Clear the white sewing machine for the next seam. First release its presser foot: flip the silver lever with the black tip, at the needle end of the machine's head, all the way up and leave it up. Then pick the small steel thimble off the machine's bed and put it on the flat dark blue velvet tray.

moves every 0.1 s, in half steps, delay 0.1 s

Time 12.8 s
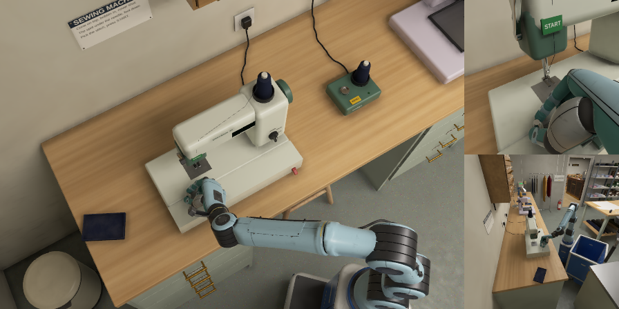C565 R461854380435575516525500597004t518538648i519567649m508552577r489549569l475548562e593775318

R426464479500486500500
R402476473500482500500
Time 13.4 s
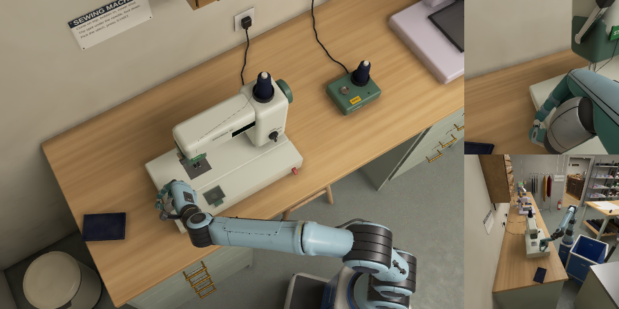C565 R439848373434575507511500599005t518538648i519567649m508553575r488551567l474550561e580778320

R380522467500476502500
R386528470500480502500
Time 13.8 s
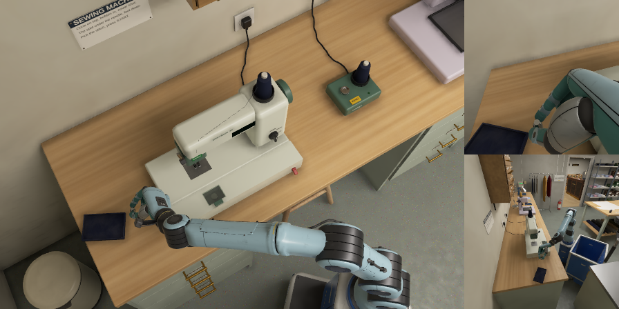C565 R416852367434575497495500600005t518538648i519567649m508553575r488551567l474550561e564785321

R402542471500484502500
R406546474500486502500
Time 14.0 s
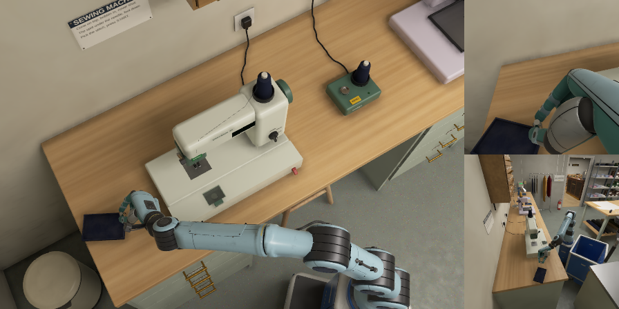C565 R407856364434575494490500600005t518538648i519567649m508553575r488551567l474550561e557789322

R410546476500486502500
R426540479500488502500
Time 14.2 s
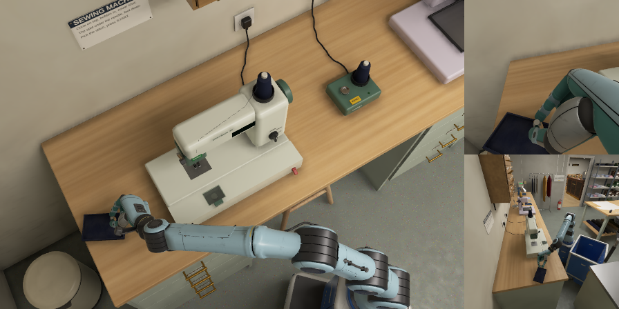C565 R399860362434575491486500599005t518538648i519567649m508553575r488551567l474550561e550794322

R445530485
R469516491500496502500
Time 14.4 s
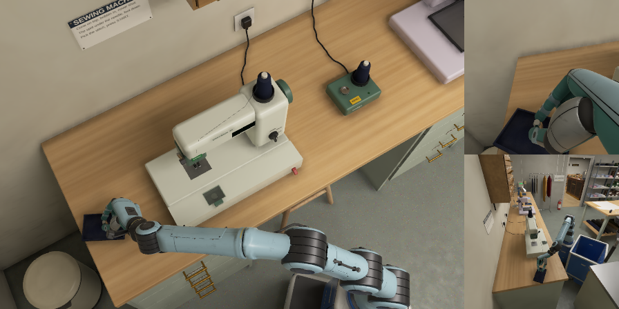C565 R392863360435575488483500598005t518538648i519567649m508553575r488551567l474550561e544799323

hold
hold
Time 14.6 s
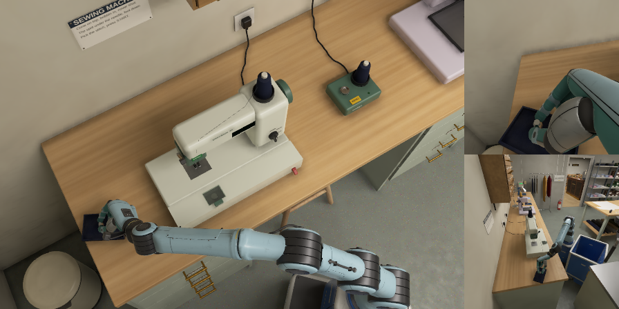C565 R389865359435575488482500598005t518538648i519567649m508553575r488551567l474550561e541801323

hold
hold
R500514500
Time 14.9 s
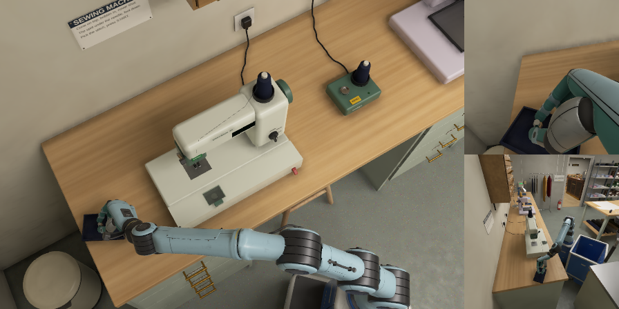C565 R389864359434574488482500598005t518538648i519567649m508553575r488551567l474550561e541801323

R500528500
R500534498
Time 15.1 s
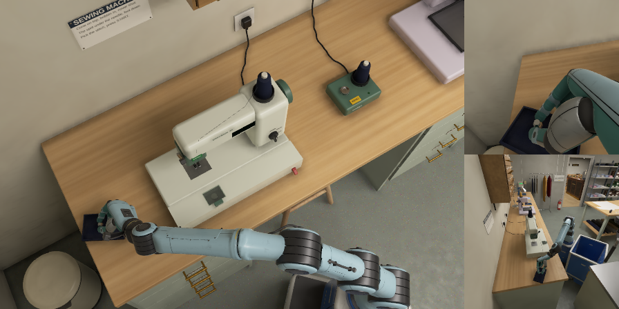C565 R389865359434574488482500598005t518538648i519567649m508553575r488551567l474550561e541801323

R502528498
R500520498
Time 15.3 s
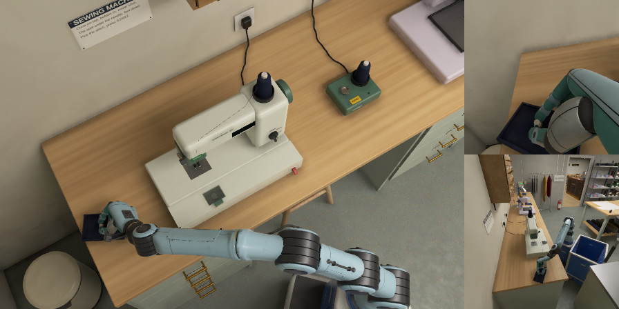C565 R389869359434574488482500598005t518538648i519567649m508553575r488551567l474550561e540802323

R500518500
hold
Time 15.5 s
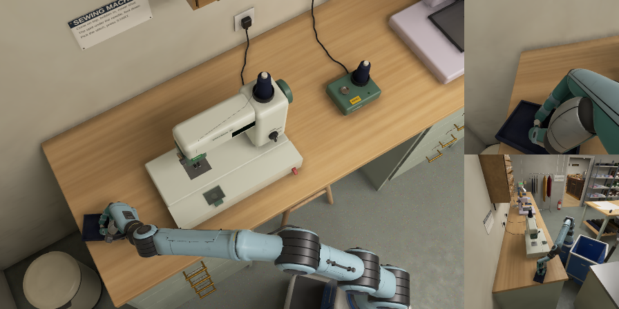C565 R389870359434574488482500598005t518538648i519567649m508553575r488551567l474550561e540802323

Rt502511497
hold
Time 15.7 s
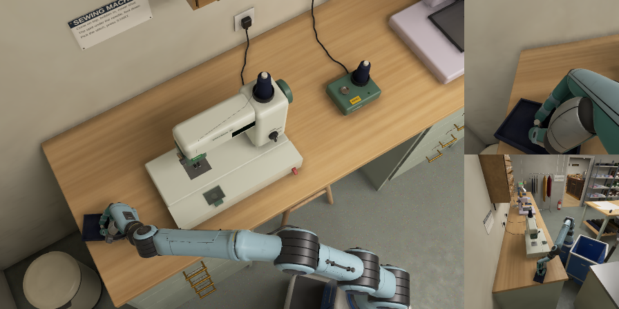C565 R389872359434574488482500598005t518538648i519567649m508553575r488551567l474550561e540803323

hold
R502502500t501506499i501495499
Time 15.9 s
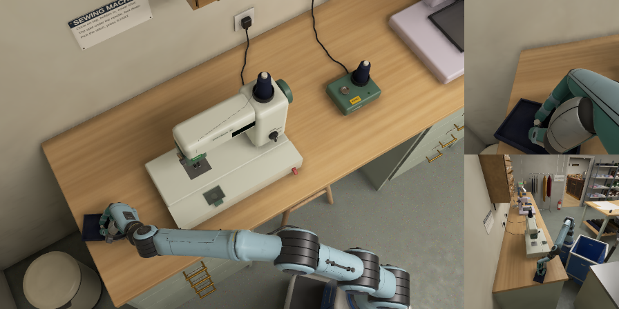C565 R389872359434574488482500598005t518538648i519567649m508553575r488551567l474550561e540803323

Rt499500500i500499500
Rt500499500i500501500
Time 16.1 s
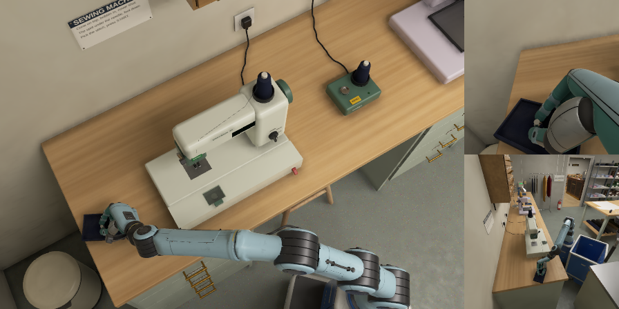C565 R389872359434574488482500598005t518538648i519568650m508553575r488551567l474550561e540803323

R500502500
Rt500499500i500501500
Ri500501500
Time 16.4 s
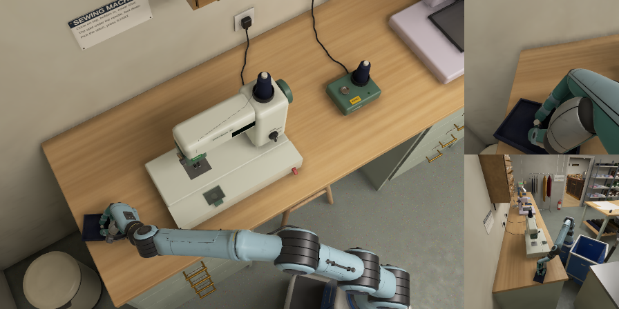C565 R389872359434574488482500598007t518536648i519569650m508553575r488551567l474550561e540803323

Rt499495500i499505500m500500501r500500501
R500496500t499490500i498512499m500500502r500497503l500500503
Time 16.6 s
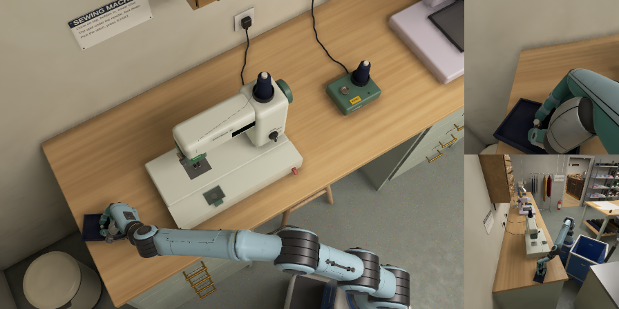C565 R389872359434574488482500598008t519536648i519569650m508553575r488551567l474550561e540803323

R506482501t499486499i499514499m500499508r500498507l500499504
R512464501t499483499i499513499m500499506r500499505l500498504
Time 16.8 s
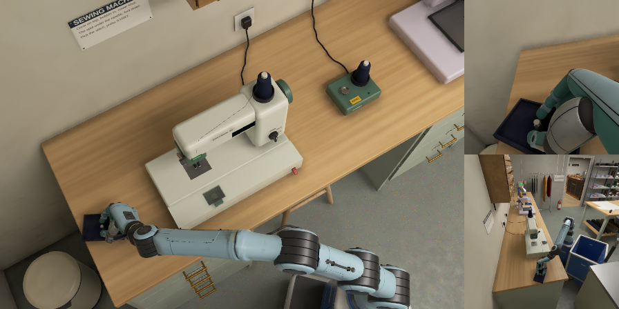C565 R389872359434574488482500598018t518530648i518577649m508553576r488549569l474550562e540803323

R524448500t500489500i500511500m500497506r500500503l501498506
R534442497t500492500i500510500m500498505r500500502
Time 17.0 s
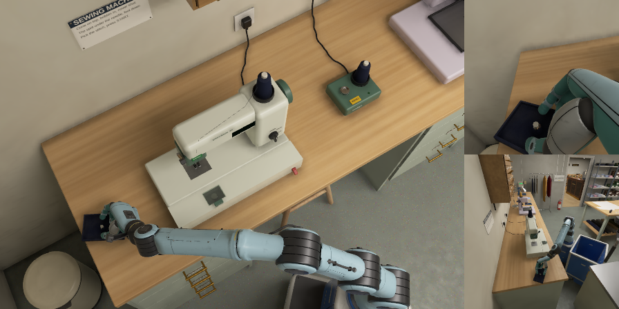C565 R390870359434574488482500598028t517522647i518584649m508552581r488549573l474548565e541802323

R555438491t500495501i500509501m500500506r500500502l501498503
R571438488t500498500r500500502l500500502
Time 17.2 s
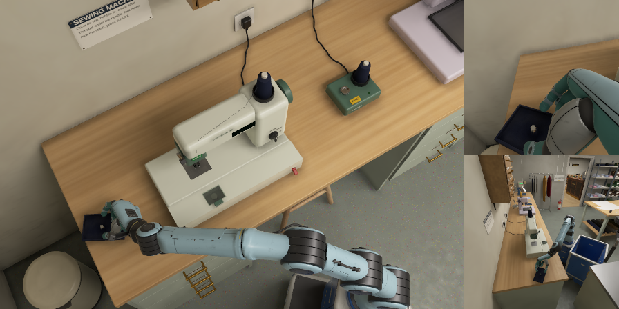C565 R393865359434574488482500598036t517516648i518590649m508550584r488548574l474547568e544799323

R582440485i500502500r500500502l500500502
R580446485t501502500r500500502
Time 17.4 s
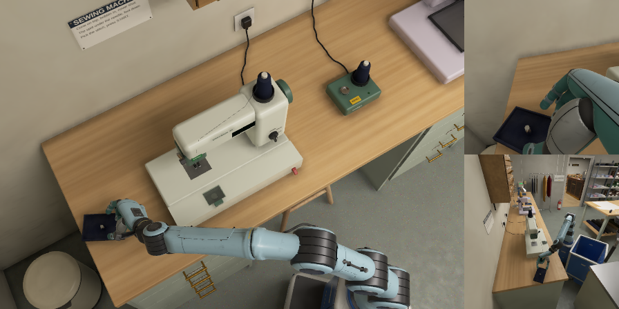C565 R400858358434574488482500598042t517514648i517596650m508551588r488548575l474547570e550794322

R565456488r500500502l501500501
R547468490r500500502
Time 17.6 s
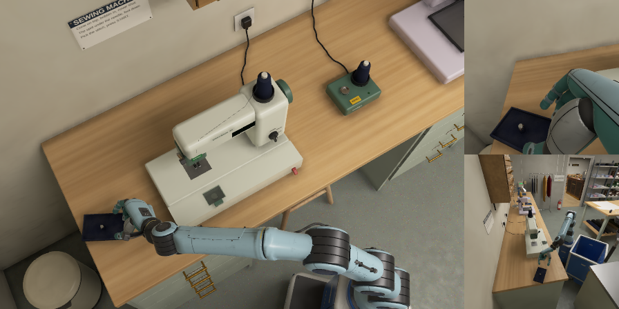C565 R407853356434574488482500598041t518515648i518595649m508551588r488548577l474547571e557789321

R527484494r500499502
hold
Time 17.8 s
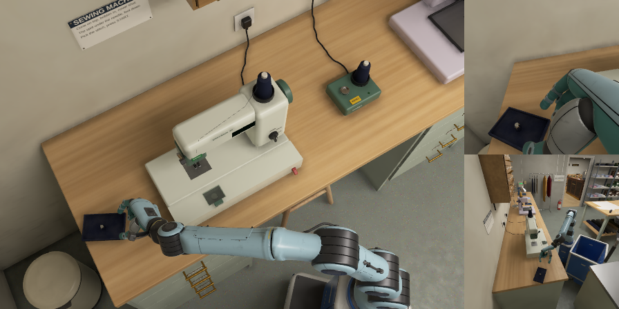C565 R411851356434574488482500598040t518515648i518595649m508551588r488548578l475547571e562786320

hold
hold
